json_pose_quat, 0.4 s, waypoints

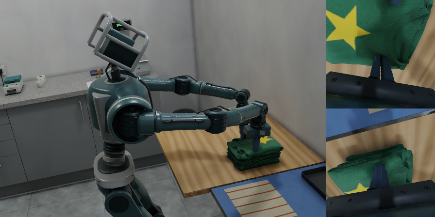R 596 -91 96, -4 10 -99, -100 -1 4, 0. L 593 34 95, -4 -9 -99, -100 -1 4, 5. Base. Camera -27 -1456 970, 15 91 -39, 97 -20 -11
{"right": {"position": [0.596, -0.091, 0.096], "rotation": [0.021, -0.710, 0.702, 0.051], "gripper": 0.000}, "left": {"position": [0.593, 0.034, 0.095], "rotation": [0.047, 0.711, -0.702, 0.019], "gripper": 0.005}, "base": [0.000, 0.000, 0.000]}

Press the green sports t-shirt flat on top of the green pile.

{"right": {"position": [0.596, -0.091, 0.088], "gripper": 0.009}, "left": {"position": [0.593, 0.034, 0.087], "rotation": [0.046, 0.711, -0.702, 0.020], "gripper": 0.007}}
